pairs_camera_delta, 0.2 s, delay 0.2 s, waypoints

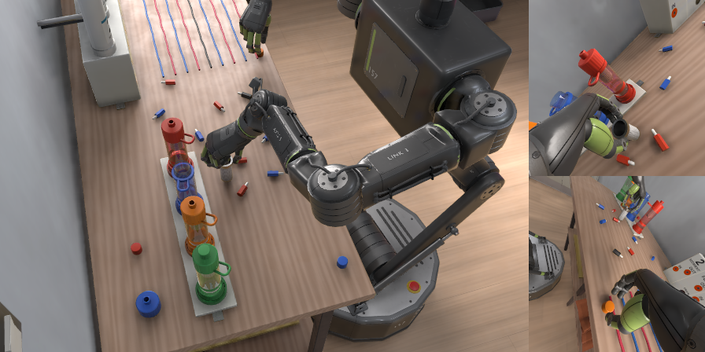R -14 -395 1616, 0 59 81, -42 74 -53, 34, tips 15 22 124, 24 71 125, 6 72 125, -10 41 66, -22 39 60. L -98 -39 1315, -1 58 81, 100 -8 6, 33, tips 15 -21 124, 24 -69 125, 6 -69 126, -10 -40 66, -21 -39 60. Base. Camera 1120, 0 -58 -81

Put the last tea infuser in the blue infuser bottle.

R: position x=+0 y=+0 z=+0 grip=-1 thumb thumb_x=+0 thumb_y=+0 thumb_z=+0 index index_x=+1 index_y=+0 index_z=+1 middle middle_x=+0 middle_y=-1 middle_z=+0 ring ring_x=+0 ring_y=+0 ring_z=+0 little little_x=+0 little_y=+0 little_z=-1 | L: position x=+2 y=-12 z=-30 rotation rx=+0.0 ry=-0.2 rz=-0.1 grip=-17 thumb thumb_x=+1 thumb_y=-13 thumb_z=-2 index index_x=-1 index_y=+5 index_z=-1 middle middle_x=+0 middle_y=+5 middle_z=-2 ring ring_x=+0 ring_y=+0 ring_z=-7 little little_x=+1 little_y=+0 little_z=-5 | base forward=+0 left=+0 turn_left=+0.0
